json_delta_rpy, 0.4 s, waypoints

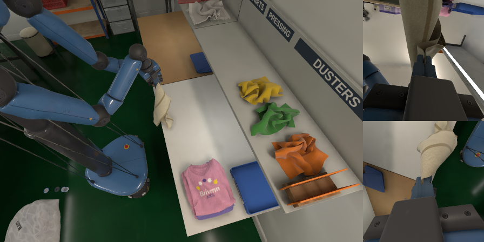R 492 72 306, 23 13 -96, -87 -41 -27, 3. L 495 115 192, 10 -99 -3, 99 10 3, 5. Base. Camera 481 -612 1002, 10 50 -86, 97 -24 -3

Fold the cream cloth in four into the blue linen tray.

{"right": {"position": {"x": 2.1, "y": -21.4, "z": 13.2}, "rotation": {"roll": 9.3, "pitch": -1.2, "yaw": -8.3}, "grip": 0.06}, "left": {"position": {"x": 3.7, "y": -5.4, "z": 22.4}, "rotation": {"roll": 7.4, "pitch": -5.0, "yaw": -2.6}, "grip": 0.03}}
